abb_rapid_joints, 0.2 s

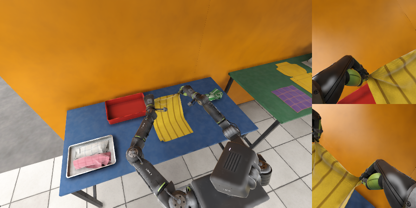R joints 65 20 -38 63 41 -32 7, 776 -129 1038, 65 25 -72, 68 23 70, 0, tips 13 47 123, 21 50 126, 3 51 128, -12 47 122, -28 49 109. L joints 86 28 -83 68 18 -30 73, 774 123 1043, 67 -19 -72, -72 8 -69, 0, tips 14 -42 124, 22 -49 125, 6 -47 125, -12 -47 122, -28 -49 109. Torso joints 359. Base. Camera -31 335 1909, 64 -20 -74, -31 -95 -2
T_ROB_R: MoveAbsJ [65.5,19.6,-38.1,63.3,40.6,-31.5,6.7], vmax, fine, tool0;
T_ROB_R: g_MoveTo 0.0;
T_ROB_R: Set_thumb [12.6,46.5,123.0];
T_ROB_R: Set_index [21.1,50.2,125.6];
T_ROB_R: Set_middle [2.6,50.6,127.6];
T_ROB_R: Set_ring [-12.2,47.3,121.9];
T_ROB_R: Set_little [-28.0,48.6,109.5];
T_ROB_L: MoveAbsJ [85.6,28.3,-82.9,67.7,18.3,-29.9,72.7], vmax, fine, tool0;
T_ROB_L: g_MoveTo 0.0;
T_ROB_L: Set_thumb [14.2,-42.4,124.3];
T_ROB_L: Set_index [21.8,-48.8,125.2];
T_ROB_L: Set_middle [5.7,-47.0,125.3];
T_ROB_L: Set_ring [-12.2,-47.0,121.6];
T_ROB_L: Set_little [-28.0,-49.5,109.0];
Set_torso [359.2];
Set_base [0.0,0.0,0.0];

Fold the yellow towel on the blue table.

T_ROB_R: MoveAbsJ [65.4,19.6,-38.1,63.4,40.5,-31.6,6.9], vmax, fine, tool0;
T_ROB_R: Set_thumb [20.0,77.1,105.3];
T_ROB_R: Set_index [18.2,29.2,115.8];
T_ROB_R: Set_middle [4.8,37.2,119.7];
T_ROB_R: Set_little [-28.0,48.5,109.5];
T_ROB_L: MoveAbsJ [85.6,28.3,-82.9,67.8,18.2,-29.9,72.7], vmax, fine, tool0;
T_ROB_L: g_MoveTo 0.4;
T_ROB_L: Set_thumb [20.1,-77.0,105.3];
T_ROB_L: Set_index [18.5,-28.9,115.7];
T_ROB_L: Set_middle [5.4,-36.5,119.8];
Set_base [0.0,0.2,0.0];
